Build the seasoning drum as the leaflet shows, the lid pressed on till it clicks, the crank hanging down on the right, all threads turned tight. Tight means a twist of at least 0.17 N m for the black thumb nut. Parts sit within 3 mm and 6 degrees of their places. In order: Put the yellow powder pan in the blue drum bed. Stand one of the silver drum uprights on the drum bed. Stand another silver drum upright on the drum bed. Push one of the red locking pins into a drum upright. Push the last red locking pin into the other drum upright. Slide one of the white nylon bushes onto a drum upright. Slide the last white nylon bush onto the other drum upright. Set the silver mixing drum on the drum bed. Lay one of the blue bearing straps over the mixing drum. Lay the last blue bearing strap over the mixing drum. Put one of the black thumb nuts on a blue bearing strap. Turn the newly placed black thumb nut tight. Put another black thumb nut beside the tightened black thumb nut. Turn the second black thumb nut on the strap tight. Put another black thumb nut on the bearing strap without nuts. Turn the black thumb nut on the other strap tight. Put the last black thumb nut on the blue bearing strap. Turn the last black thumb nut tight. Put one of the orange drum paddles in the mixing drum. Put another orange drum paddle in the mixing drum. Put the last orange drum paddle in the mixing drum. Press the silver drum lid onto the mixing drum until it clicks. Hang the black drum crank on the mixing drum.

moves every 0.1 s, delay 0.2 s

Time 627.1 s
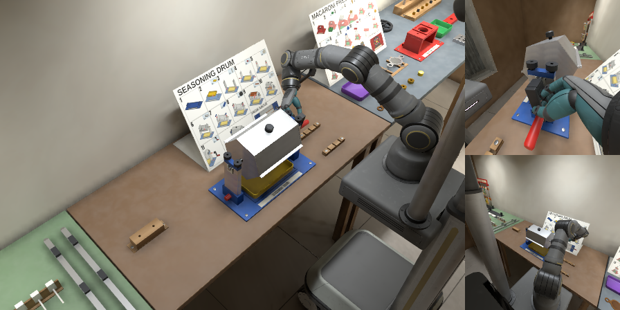C546 R555745527546569445425498434003t513530604i520546605m505546605e590679514

Rt500502500i500499500m500499500
Rt500499500i500501500m500501500
Rt500499500i500501500m500502500
Rt500498500i500502500m500502500
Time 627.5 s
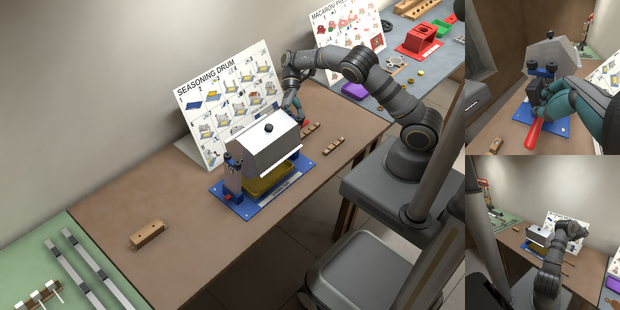C546 R555745527546569445425498434004t513529604i520546605m505546605e590679514

Rt500498500i500503500m500502500
Rt500494500i500508500m500507500
Rt500496500i500508500
Rt500497500i500505500m500505500
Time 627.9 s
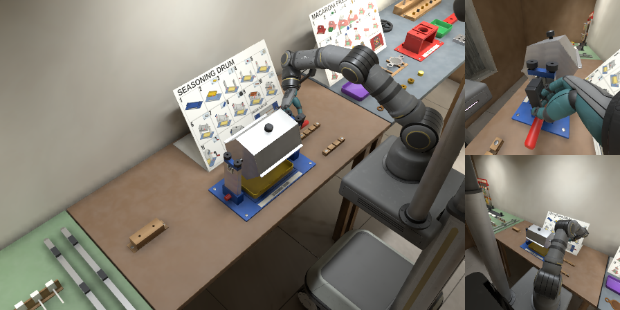C546 R555745527546569445425498434009t513527604i520549605m505549605e590679514

Rm500503500
hold
Rm501502500
Rm501502500
Rm501503500
hold
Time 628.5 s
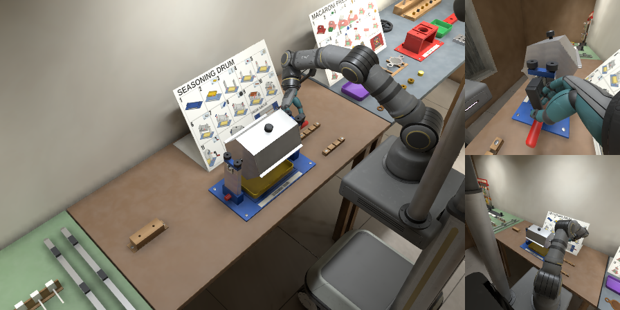C546 R555745527546569445425498434020t513523604i520556605m505555605e590679514

hold
R494495509504500504500t500496500i500504500m500506500
R489489519509500508500t500490500i500510500m500513500
R489474530517500514500t500488500i500512500m500518500
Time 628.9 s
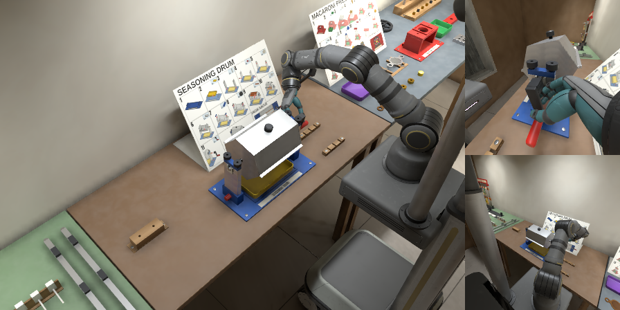C546 R555745527546569445424498434021t513523604i520556605m506556605e590679514

R495459535522503518500m500510500
R504444531522512516500m500501500
R512437522519523513500
R519438515515532509500
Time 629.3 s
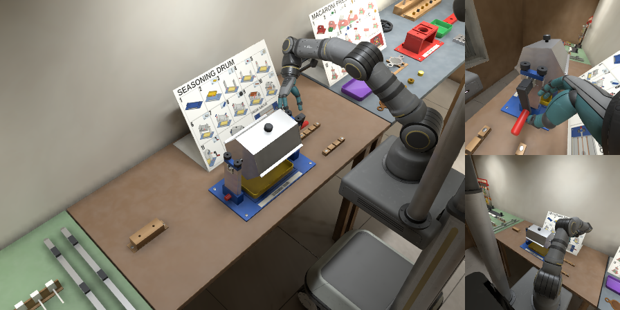C546 R552738536535583457424499435046t512512604i520568605m506572605e592676513

R525445511513537507500
R530453510513539505500
R533460511512540504500
R535467511512539502500
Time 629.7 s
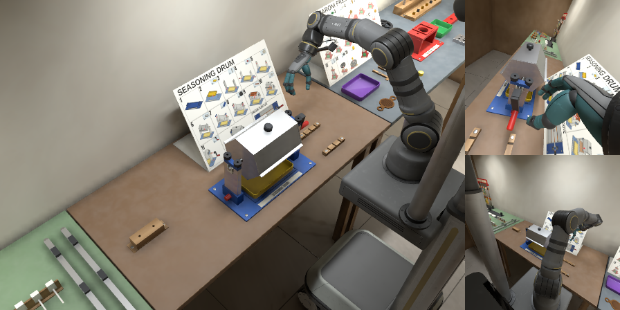C546 R557720541514593465407500463046t512511604i520568605m506569605e606661504

R534472511511536501500
R531478510510532500500
R526483508508526499500
R517489506506518499500
